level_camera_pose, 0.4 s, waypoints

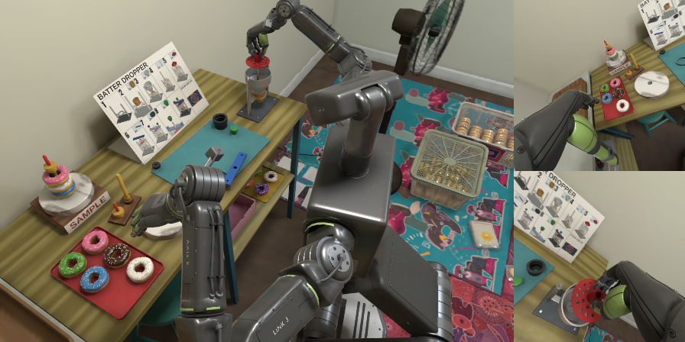R -9 744 1263, -2 100 -1, -86 -1 51, 16, tips 15 30 125, 21 62 126, 4 60 125, -12 54 122, -27 56 110. L -194 676 453, 0 100 0, 95 0 -30, 96, tips 15 12 123, 21 -106 124, 4 -106 125, -13 -107 122, -28 -104 102. Base. Camera 1791, -1 74 67, 100 1 0
R498686566498600499414499551016t500500500i500500500m500500500r500500500l500500500 L452669363500600500595500470096t500500500i500500500m500500500r500500500l500500500 B500500500

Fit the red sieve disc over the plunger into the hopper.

R498699566501600500414501551002t501512497i500490497m500498499
